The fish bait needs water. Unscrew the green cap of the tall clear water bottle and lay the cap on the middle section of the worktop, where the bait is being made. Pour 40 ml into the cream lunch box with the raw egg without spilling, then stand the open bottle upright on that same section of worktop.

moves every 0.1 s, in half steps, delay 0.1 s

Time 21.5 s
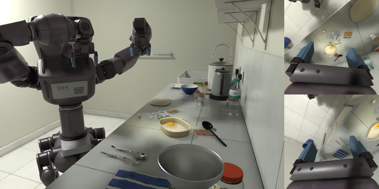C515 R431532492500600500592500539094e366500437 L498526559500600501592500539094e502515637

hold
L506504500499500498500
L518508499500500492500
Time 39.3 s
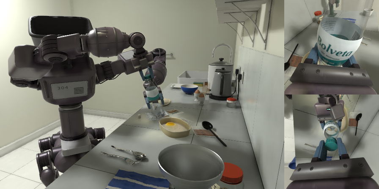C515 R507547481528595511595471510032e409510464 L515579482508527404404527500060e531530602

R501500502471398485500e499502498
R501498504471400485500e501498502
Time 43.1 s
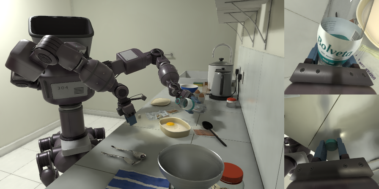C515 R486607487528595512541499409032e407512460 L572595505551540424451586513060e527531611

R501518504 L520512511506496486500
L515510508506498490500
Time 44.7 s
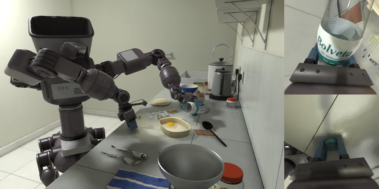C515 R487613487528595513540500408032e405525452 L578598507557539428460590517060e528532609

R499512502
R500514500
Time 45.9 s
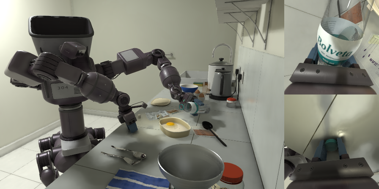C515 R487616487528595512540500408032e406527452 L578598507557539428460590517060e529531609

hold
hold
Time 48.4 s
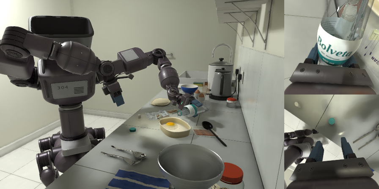C515 R471577481529595513540500408052e383503444 L576599506564536432478593529060e530531605

L498492501503500497500
hold
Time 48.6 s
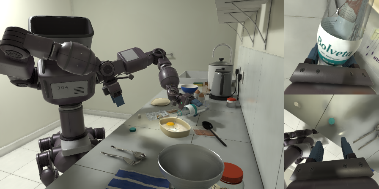C515 R471577480528595513540500408052e383503444 L576598506565535433481593530060e530530605

L500498500
hold
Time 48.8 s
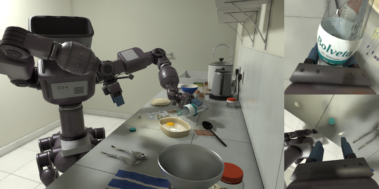C515 R471577481528595513540500408052e383503444 L576597506566535433482593531060e530530605

hold
hold
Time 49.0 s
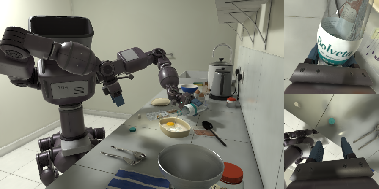C515 R471577480528595513540500408052e383503444 L576598506566535433482593531060e530530605

hold
hold
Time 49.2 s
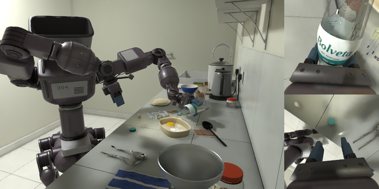C515 R471577480528595513540500408052e383503444 L576597506566535433482593531060e530530605

hold
hold
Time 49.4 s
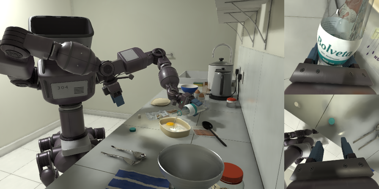C515 R471577480528595513540500408052e383503444 L576597506566535433482593531060e530530605

hold
hold
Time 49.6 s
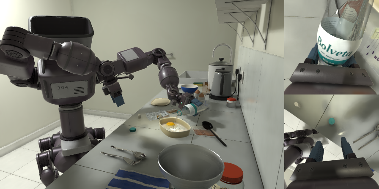C515 R471577480528595513540500408052e383503444 L576597506566535433482593531060e530530605

hold
hold
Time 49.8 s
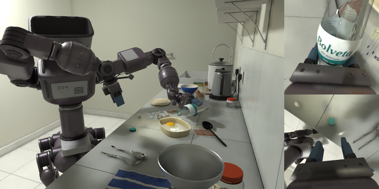C515 R471577480528595513540500408052e383503444 L576597506566535433482593531060e530530605

hold
hold
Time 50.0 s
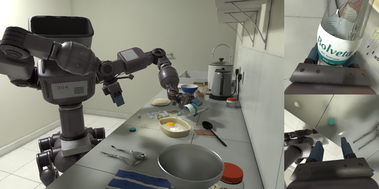C515 R471577480528595513540500408052e383503444 L576597506566535433482593531060e530530605

hold
hold
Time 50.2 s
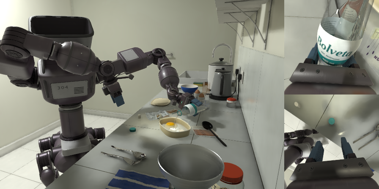C515 R471577480528595513540500408052e383503444 L576597506566535433482593531060e530530605

hold
hold
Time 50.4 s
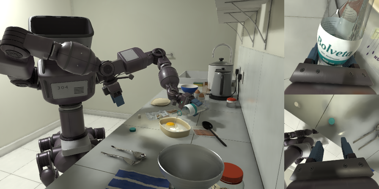C515 R471577480528595513540500408052e383503444 L576597506566535433482593531060e530530605

hold
hold
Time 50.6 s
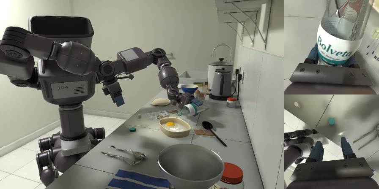C515 R471577480528595513540500408052e383503444 L576597506566535433482593531060e530530605

L500506500497500505500
L498514501493500510500
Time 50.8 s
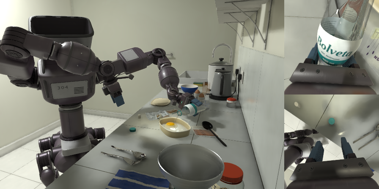C515 R471577480528595513540500408052e383503444 L576597506566535433482593531060e530530605

L498516499490500515500
L498512499486500518500
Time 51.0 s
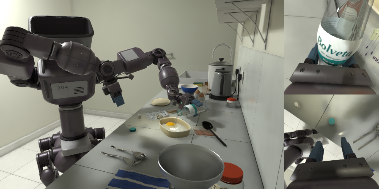C515 R471577480528595513540500408052e383503444 L576599506564536432478593529060e530531605

L495498497485500521500
L496488499484498523500
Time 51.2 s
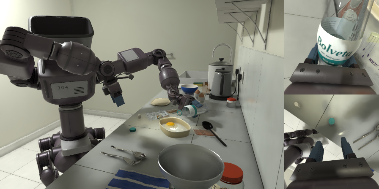C515 R471577480528595513540500408052e383503444 L576600506562537431472593525060e530532605

L498478499482496524500
L502474501480494524500
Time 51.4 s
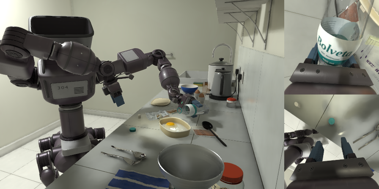C515 R471577480528595513540500408052e383503444 L575599506559538429465591520060e529532607

L505472503478492527500
L507470504477492529500
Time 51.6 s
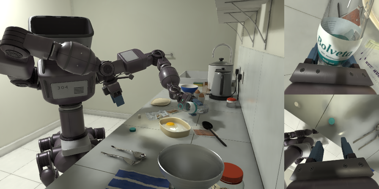C515 R471577480528595513540500408052e383503444 L575597506557538428456589513060e528533610

L507468504475492530500
L507468504475490530500
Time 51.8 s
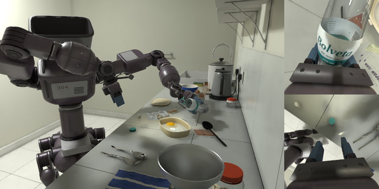C515 R471577480528595513540500408052e383503444 L576594506556539426447585504060e527534612

L507470504475490528500
L507472504477490527500
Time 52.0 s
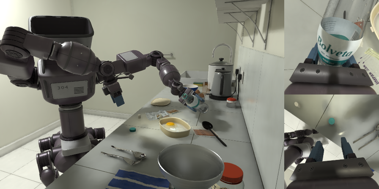C515 R471577480528595513540500408052e383503444 L577591506554538425438578495060e526535614

L510478507475492528500
L514482506475492528500
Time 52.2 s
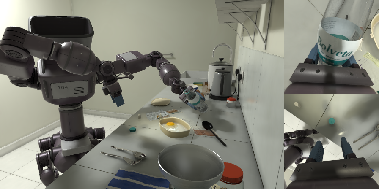C515 R471577480528595513540500408052e383503444 L578588507553537424431571486060e526536616

L518490512472490527500
L522494512472490527500
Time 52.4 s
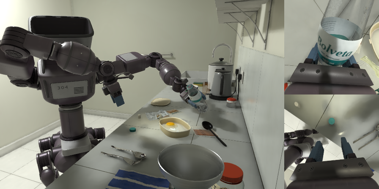C515 R471577480529595513540500408052e383503444 L579586507551535422424561478060e525538618

L523500516472490527500
L526502518472490525500
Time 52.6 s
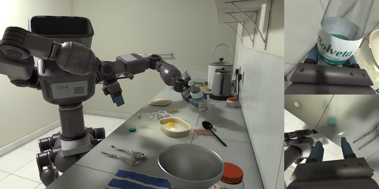C515 R471577480528595513540500408052e383503444 L581586509551532420420551470060e524542620

L526504518472490525500
L528504517472492525500
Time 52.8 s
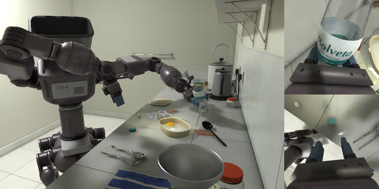C515 R471577480529595513540500408052e383503444 L584586510551529419417540462060e523547622

L528504517472490525500
L526504518472490525500
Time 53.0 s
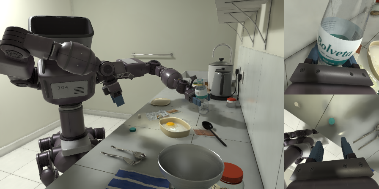C515 R471577480528595513540500408052e383503444 L587586512551526418415528456060e522553623

L523506516473492522500
L520510513478492519500
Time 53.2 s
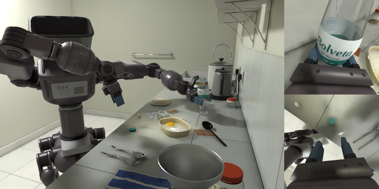C515 R471577480528595513540500408052e383503444 L589587513552522417414516451060e521558624

L513520509485494514500
L508526506490496509500
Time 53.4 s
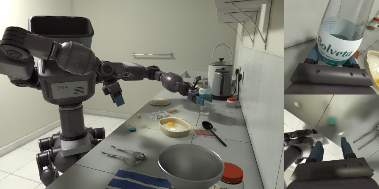C515 R471577480528595513540500408052e383503444 L592588515552519417415506448060e521563624

L505528503
L501524502
